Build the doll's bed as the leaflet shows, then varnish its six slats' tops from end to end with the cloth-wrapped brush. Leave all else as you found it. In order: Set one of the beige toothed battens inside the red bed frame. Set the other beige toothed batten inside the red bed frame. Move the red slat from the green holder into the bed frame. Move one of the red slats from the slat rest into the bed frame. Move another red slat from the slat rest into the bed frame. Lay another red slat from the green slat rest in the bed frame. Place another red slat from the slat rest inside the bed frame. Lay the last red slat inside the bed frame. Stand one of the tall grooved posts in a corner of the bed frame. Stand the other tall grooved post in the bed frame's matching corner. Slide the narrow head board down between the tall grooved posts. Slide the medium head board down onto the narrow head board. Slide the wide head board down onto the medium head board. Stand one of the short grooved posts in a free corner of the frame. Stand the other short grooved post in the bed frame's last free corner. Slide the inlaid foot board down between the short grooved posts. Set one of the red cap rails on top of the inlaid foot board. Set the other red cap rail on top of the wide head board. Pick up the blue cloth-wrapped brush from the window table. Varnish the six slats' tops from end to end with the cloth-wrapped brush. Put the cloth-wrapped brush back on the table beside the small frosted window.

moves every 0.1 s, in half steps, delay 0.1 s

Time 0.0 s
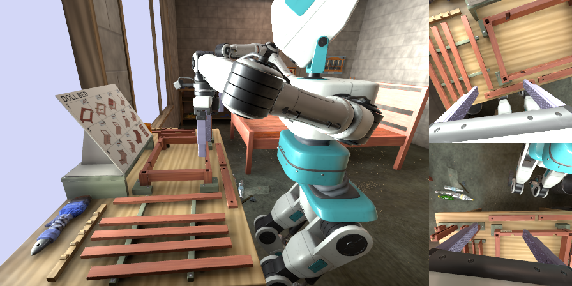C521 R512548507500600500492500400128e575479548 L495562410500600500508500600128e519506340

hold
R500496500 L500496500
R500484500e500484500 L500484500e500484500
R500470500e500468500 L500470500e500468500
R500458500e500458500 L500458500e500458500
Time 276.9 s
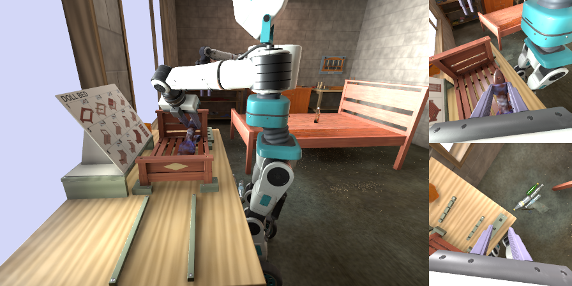C521 R486543591500600500585500553044e549489632 L481554448521571567595500470039e533500367

L500508496
L500516494
L499518502
L498514516
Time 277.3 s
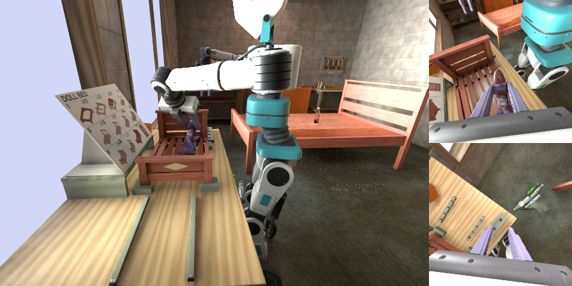C521 R486543591500600500585500553044e549489632 L481555448521571567595500470039e533500367

L498508533
L497502548
L495500560
L494500568
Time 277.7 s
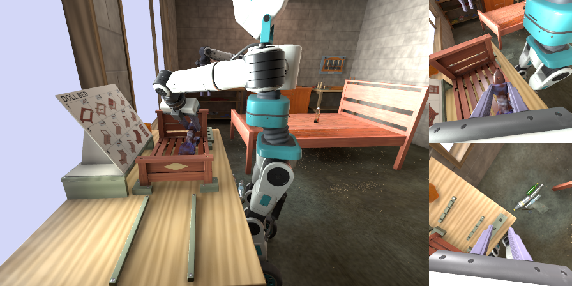C521 R486543591500600500585500553044e549489632 L481557454521571567595500470039e528499368

L493500576e448480523
L494500585e443474528
L492500583
L494498573
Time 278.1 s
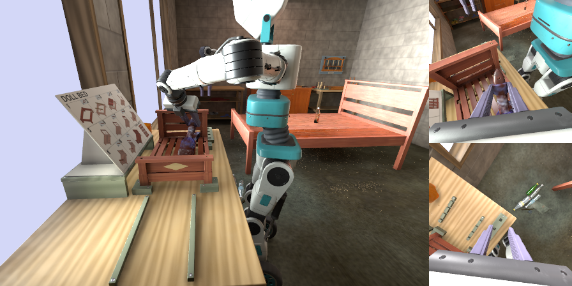C521 R486543591500600500585500553044e549489632 L479557471521571567595500470039e517494374

L493484540
L493474502
L490480453
L484492417502500501500
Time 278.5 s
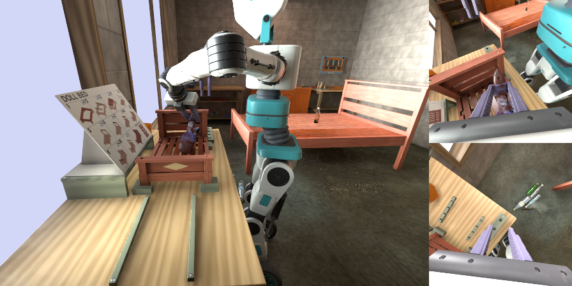C521 R486543591500600500585500553044e549489632 L478555480521571567595500470039e510492378

L482498399
L484500396
L486500407501500498500
L488502423
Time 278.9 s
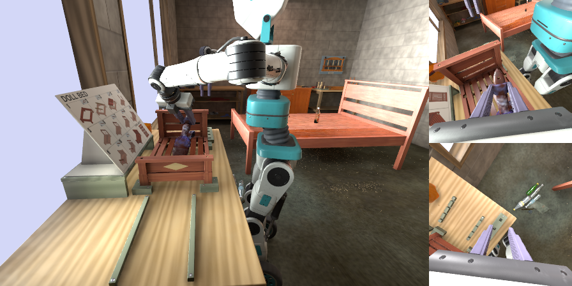C521 R486543591500600500585500553044e549489632 L475554462521570568596500471039e521496371

L493510446
L497518469
L498518493
L498514512
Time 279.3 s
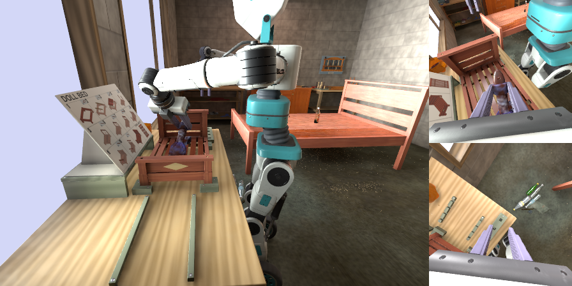C521 R486543591500600500585500553044e549489632 L472555447521570569596500471039e525498369

L496508533
L495504547
L496500561e466484517
L496500569
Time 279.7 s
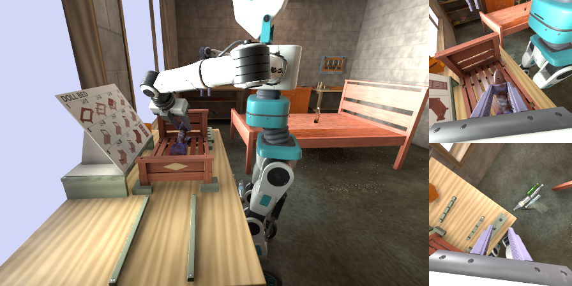C521 R486543591500600500585500553044e549489632 L471557453521571568596500470039e521497371

L492500578
L492500585502500501500
L492500583
L494498573
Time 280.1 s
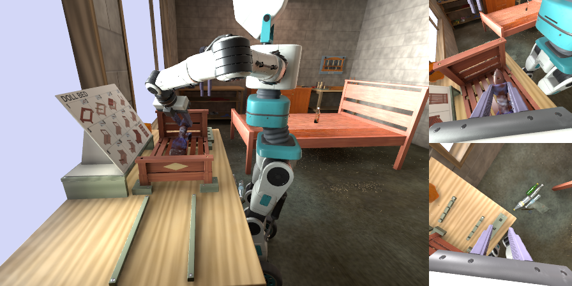C521 R486543591500600500585500553044e549489632 L470557470521571567595500470039e511493377

L494484534
L490472488
L485480432
L482492393
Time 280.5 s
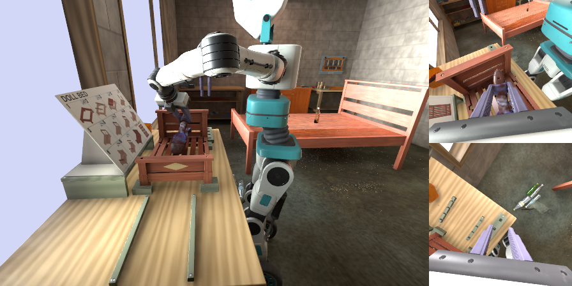C521 R486543592500600500585500553044e549489632 L468555477521570568595500470039e507492380

L482500384
L482500395
L486500418
L491500443500500500500
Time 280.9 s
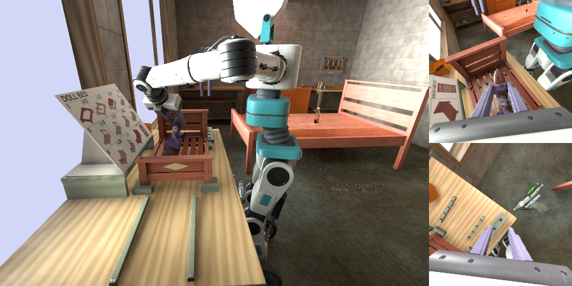C521 R486543591500600500585500553044e549489632 L465554457521570569596500471039e516495374

L496500471
hold
hold
hold
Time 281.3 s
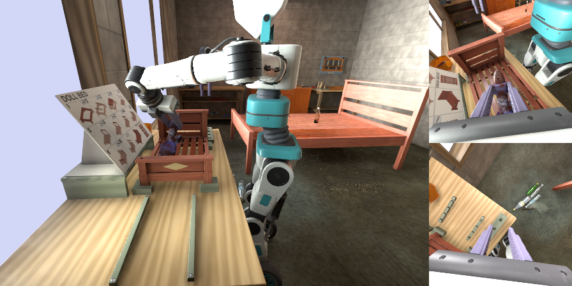C521 R486543591500600500585500553044e549489632 L463554447521570569596500471039e518496373

hold
L501510496
L500518494e497496503
L499518502
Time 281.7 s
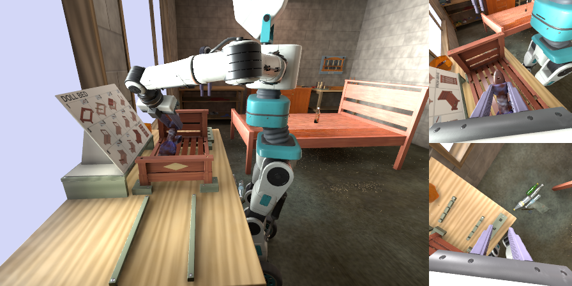C521 R486543591500600500585500553044e549489632 L463554447521570569596500471039e518496373

L498512516
L498508533
L495502547
L495500560
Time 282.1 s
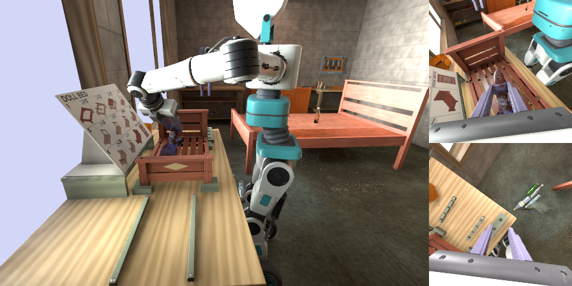C521 R486543591500600500585500553044e549489632 L463557450521570568596500471039e516495374

L494502568
L495502577
L494500585
L492500585e454484536
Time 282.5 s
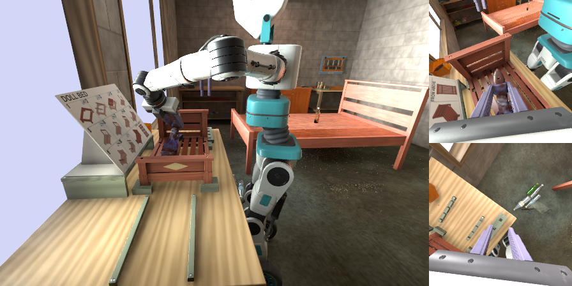C521 R486543591500600500585500553044e549489632 L462558462521570568596500470039e509493378

L494496573e459484536
L493484540e480490518
L493474502e500498500
L487480455503500499500e516504485
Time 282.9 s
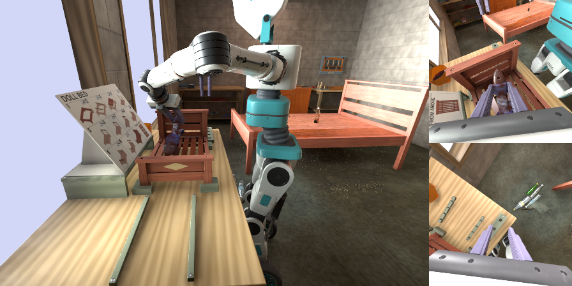C521 R486543592500600500585500553044e549489632 L460556479521570568596500470039e501490385

L484494417e531508473
L482498399
L483498397
L485500409500500500500
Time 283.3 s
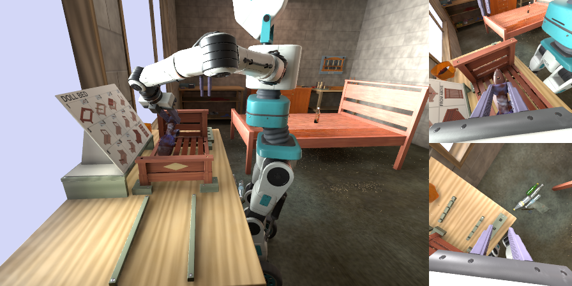C521 R486543591500600500585500553044e549489632 L457554464521569569596500471039e506492380

L488504425
L492510448
L496516471
L498516495
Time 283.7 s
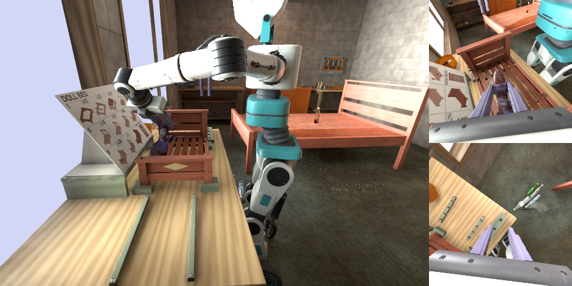C521 R486543591500600500585500553044e549489632 L454554448521569569596500471039e510494377

L500514513
L496510533
L495504547
L496500561
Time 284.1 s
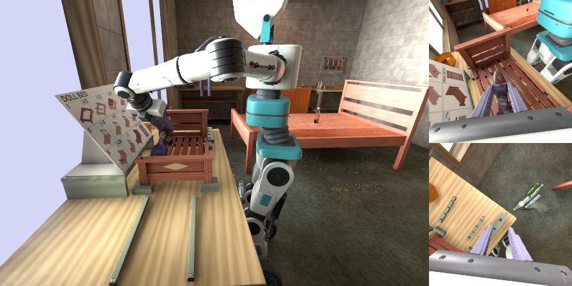C521 R486543591500600500585500553044e549489632 L454557448521570569596500471039e509494378

L496500567e470490523
L495500577
L492500583
L492500583
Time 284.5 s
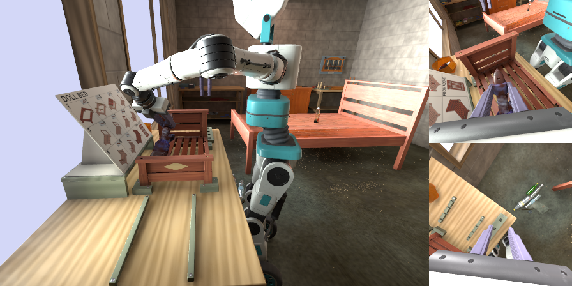C521 R486543591500600500585500553044e549489632 L453557462521570568596500471039e502492383

L493498574
L495486554
L497474531
L500478513
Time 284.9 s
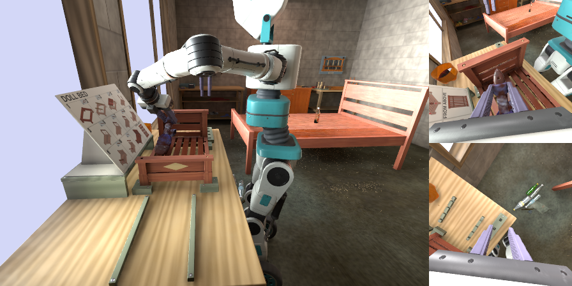C521 R486543591500600500585500553044e549489632 L452557478522570568596500470039e496491390

hold
hold
hold
L515484495
